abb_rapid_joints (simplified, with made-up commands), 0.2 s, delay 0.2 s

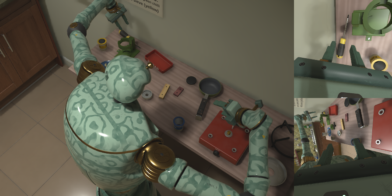R joints 82 65 -64 113 -74 74 2, 437 -160 263, 2 82 -57, 33 -55 -77, 56. L joints 69 80 -56 56 130 -98 98, 453 654 134, 29 -19 -94, -96 -10 -28, 40. Torso joints 327. Base. Camera -176 -598 1308, 31 51 -81, 83 -56 -4
T_ROB_R: MoveAbsJ [81.7,65.1,-64.0,113.2,-73.8,74.1,1.6], v10, fine, tool0;
T_ROB_R: g_MoveTo 55.5;
T_ROB_L: MoveAbsJ [68.7,79.7,-55.9,56.1,129.8,-97.6,97.6], v10, fine, tool0;
T_ROB_L: g_MoveTo 39.5;
Set_torso [327.2];
Set_base [0.0,0.0,0.0];

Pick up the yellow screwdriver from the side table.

T_ROB_L: MoveAbsJ [63.3,75.9,-57.2,56.6,126.1,-87.3,96.1], v200, fine, tool0;
